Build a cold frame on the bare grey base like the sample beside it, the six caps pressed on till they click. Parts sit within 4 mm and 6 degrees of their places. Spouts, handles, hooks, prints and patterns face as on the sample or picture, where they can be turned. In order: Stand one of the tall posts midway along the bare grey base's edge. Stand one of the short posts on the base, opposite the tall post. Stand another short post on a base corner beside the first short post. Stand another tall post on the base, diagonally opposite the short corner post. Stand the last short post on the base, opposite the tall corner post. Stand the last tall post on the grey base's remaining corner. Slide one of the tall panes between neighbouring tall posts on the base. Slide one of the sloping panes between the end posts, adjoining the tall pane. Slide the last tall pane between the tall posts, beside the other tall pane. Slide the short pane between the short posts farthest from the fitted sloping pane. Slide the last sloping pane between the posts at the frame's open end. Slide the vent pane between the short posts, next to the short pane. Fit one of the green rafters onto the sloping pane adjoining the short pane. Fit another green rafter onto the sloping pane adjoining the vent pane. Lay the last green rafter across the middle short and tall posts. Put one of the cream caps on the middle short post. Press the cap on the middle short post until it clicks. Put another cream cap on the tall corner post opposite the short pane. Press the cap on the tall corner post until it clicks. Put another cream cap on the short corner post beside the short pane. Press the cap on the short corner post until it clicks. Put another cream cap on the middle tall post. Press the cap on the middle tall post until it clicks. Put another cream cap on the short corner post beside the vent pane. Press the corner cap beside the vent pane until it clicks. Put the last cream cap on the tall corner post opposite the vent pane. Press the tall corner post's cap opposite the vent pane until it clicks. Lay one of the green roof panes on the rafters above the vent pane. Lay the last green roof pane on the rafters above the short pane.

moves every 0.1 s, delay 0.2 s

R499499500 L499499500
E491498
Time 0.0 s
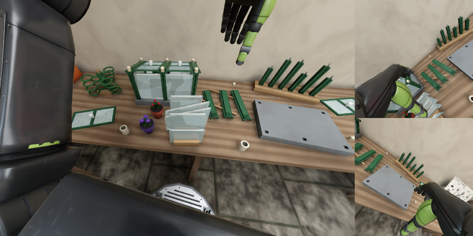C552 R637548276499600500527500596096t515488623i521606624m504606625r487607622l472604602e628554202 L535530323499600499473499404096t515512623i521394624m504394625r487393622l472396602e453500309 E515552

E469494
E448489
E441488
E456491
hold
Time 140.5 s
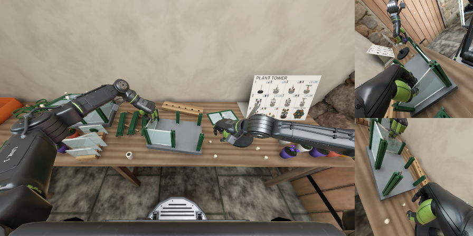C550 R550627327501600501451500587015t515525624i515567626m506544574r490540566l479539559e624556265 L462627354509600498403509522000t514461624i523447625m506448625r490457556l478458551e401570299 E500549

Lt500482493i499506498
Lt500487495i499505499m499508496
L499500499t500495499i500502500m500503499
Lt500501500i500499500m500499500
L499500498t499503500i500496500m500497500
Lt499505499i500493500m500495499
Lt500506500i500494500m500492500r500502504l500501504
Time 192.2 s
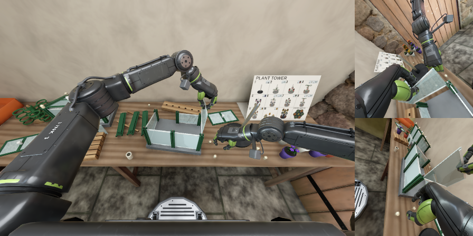C550 R549627314500600500416500554015t515525624i515567626m506544574r490540566l479539559e626553258 L530592344505600500401505512000t515459624i524446625m507446625r490457556l478458551e439554313 E500549

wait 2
L499502498
L499506498
L499509498e502501501
L499509498e502501501
L498508498
L499508498500501500500
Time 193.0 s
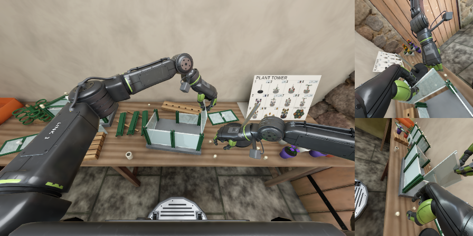C550 R549626314500600500416500554015t515525624i515567626m506544574r490540566l479539559e626553257 L530596343504600500401505512000t515459624i524446625m507446625r490457556l478458551e439554313 E500549

L499509498
L499509499
L499508499
L499506499
L499504498
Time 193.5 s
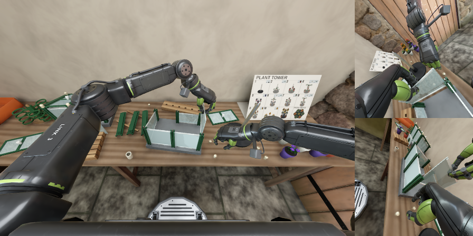C550 R549626314500600500416500554015t515525624i515567626m506544574r490540566l479539559e626553257 L530601343504600499401504513000t515459624i524446625m507445625r490457556l478458551e439557312 E500549

L498504499
L498502499
hold
hold
L499504499
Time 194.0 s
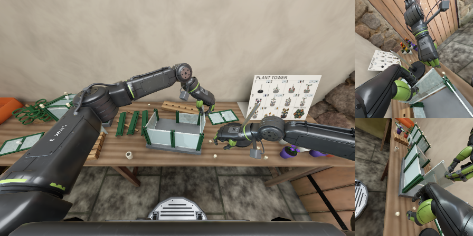C550 R549626314500600500416500554015t515525624i515567626m506544574r490540566l479539559e626553257 L530603343504600499401504513000t515459624i524446625m507446625r490457556l478458551e439559312 E500549

L499511499
L499518499
L499522499
L499525499
L500524499
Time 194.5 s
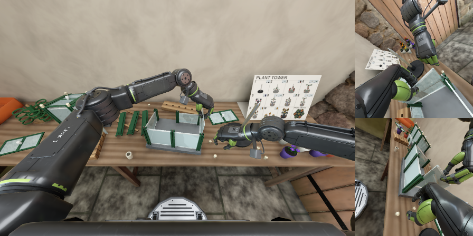C550 R549626314500600500416500554015t515525624i515567626m506544574r490540566l479539559e626553257 L530611343504600499401504513000t515459624i524446625m507446625r490457556l478458551e439563312 E500549

L500524499e505510498
L499523498
L499517499
L499512499
L499506499
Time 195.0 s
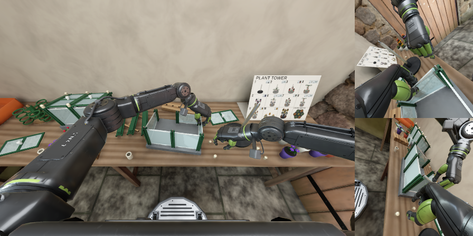C550 R549627314500600500416500554015t515525624i515567626m506544574r490540566l479539559e626553258 L530625343504600499401504513000t515459624i524446625m507446625r490457556l478458551e441570310 E500549

L498504499
L498502499
hold
L499500499
hold
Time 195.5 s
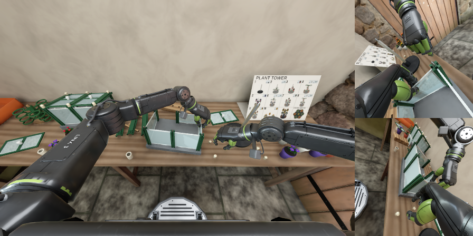C550 R549627314500600500416500554015t515525624i515567626m506544574r490540566l479539559e626553258 L530627343505600499401505513000t515459624i524446625m507446625r490457556l478458551e441572310 E500549

Lt502486495i498508497m499506497
Lt501495498i499503499m499502499
Lt500501500i500499500m500499500
Lt500503500i500497500m500497500
Lt500505500i500495500m501495500
L498499499t500507500i500494500m500494500r500502504l500502504
Lt500505500i500496500m499497500l500501503
Lr500502507l501502506
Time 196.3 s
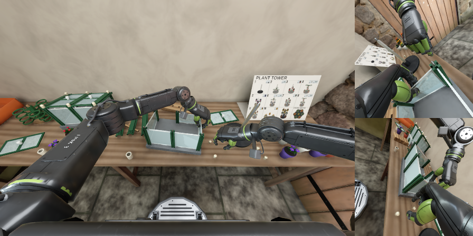C550 R549627314500600500416500554015t515525624i515567626m506544574r490540566l479539559e626553258 L530627343504600499401504513008t515464624i524441625m507440625r490457556l478459552e441572310 E500549

Lr500500504l500500503
R500498501 L499495499r500500504l500500503
R502495505 L499489499r500500502l500500502
R506491512 L499480499500498500500r500500502
R510486521 L498472498500495500500r500500502
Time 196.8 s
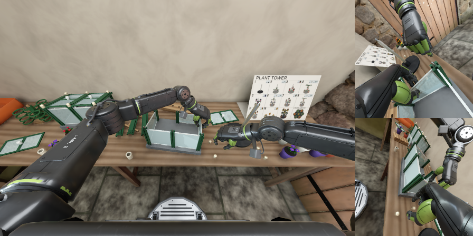C550 R549626315500600500416500554015t515525624i515567626m506544574r490540566l479539559e626553258 L530625343504600499401504513013t515467624i524439625m506439625r490459564l478460557e441571310 E500549

R513481528 L492466497500490500500l501500501
R515478532500499500500 L484463495499485500500r500501501e474473502
R516478533 L474466492499483500500
R514480530 L464474490499482500500l500501501
R511484523 L455483488499482500500
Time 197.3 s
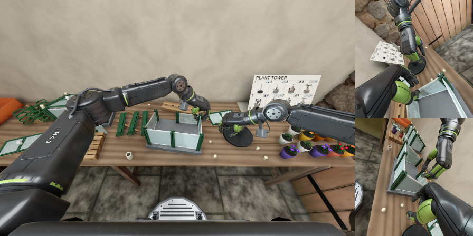C550 R558617331500600500416500554015t515525624i515567626m506544574r490540566l479539559e624550262 L523608342504600500400504492013t515467624i524439625m506439625r490460566l479460559e428559311 E500549

R507489515 L450491486499482501500
R504494507 L449495486499483501500e452488480
R501497502 L448497486499483500500
L447498485499483500500
L447498485499484501500
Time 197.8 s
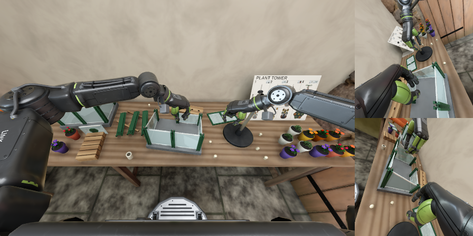C550 R562612339500600500416500554015t515525624i515567626m506544574r490540566l479539559e623550265 L497603336503600500409503459013t515467624i524439625m506439625r490460566l479461560e401552301 E500549

L447498486499484501500
L448498487499484501500e463495463
L448499487499484501500
L448498486499484501500
L447499486499483501500
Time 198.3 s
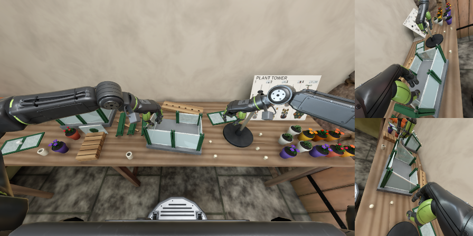C550 R562612339500600500416500554015t515525624i515567626m506544574r490540566l479539559e624550265 L468602329502600500426502433013t515467624i524439625m506439625r490460566l479461560e379550282 E500549

L448498486500484501500
L448498486500484501500
L448498487499484500500
L448500487499483501500
L449503486500482501500
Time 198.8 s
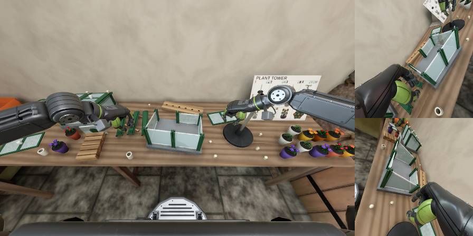C550 R562612339500600500416500554015t515525624i515567626m506544574r490540566l479539559e624550265 L439602323502600500451501413013t515467624i524439625m506439625r490460566l479461560e365552254 E500549

L454509488500482501500
L460517489499482501500
L470524492500483501500
L480531495500484501500
L489530497500487500500
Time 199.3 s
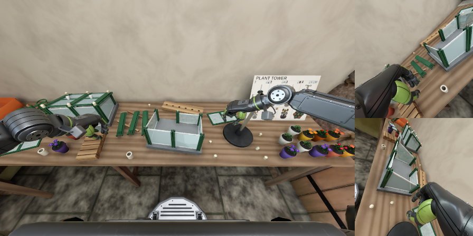C550 R562612339500600500416500554015t515525624i515567626m506544574r490540566l479539559e624550266 L415609317500600500483500401013t515467624i524439625m506439625r490460566l479461560e363552234 E500549

L495522498500491500500
L499512498500495501500
L500504499
L501500499
L500499499
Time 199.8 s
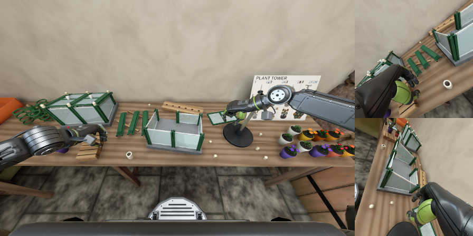C550 R562612339500600500416500554015t515525624i515567626m506544574r490540566l479539559e624550265 L412620316500600500498500400013t515467624i524439625m506439625r490460566l479461560e363553235 E500549

hold
hold
hold
R501499499 L501499499
hold
R501499499 L501499499
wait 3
B503506500
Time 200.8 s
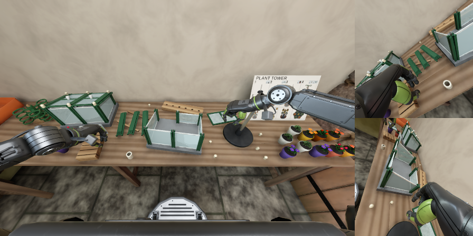C550 R562612339500600500416500554015t515525624i515567626m506544574r490540566l479539559e624550265 L412620317500600500498500400013t515467624i524439625m506439625r490460566l479461560e363553236 E500549

B508517500
B515530500
L494502502 B520540500
L494503502500499499500 B524549501
B526553501
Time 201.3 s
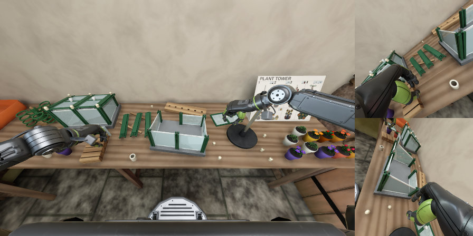C549 R561612340500600501416499554015t515525624i515567626m506544574r490540566l479539559e622550267 L411619317499600500498500400013t515467624i524439625m506439625r490460566l479461560e361553236 E500549

L500499500 B526555500
B526553500
B524550500
B521543501
B517534501
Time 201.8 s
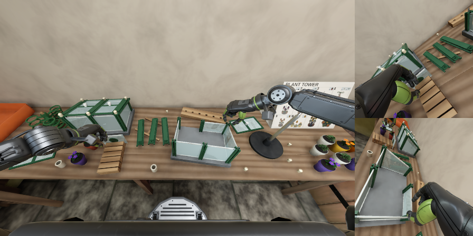C550 R563612339500600500416500554015t515525624i515567626m506544574r490540566l479539559e624550265 L412620316500600500498500400013t515467624i524439625m506439625r490460566l479461560e363553235 E500549

B512523500
B505511500
hold
hold
hold
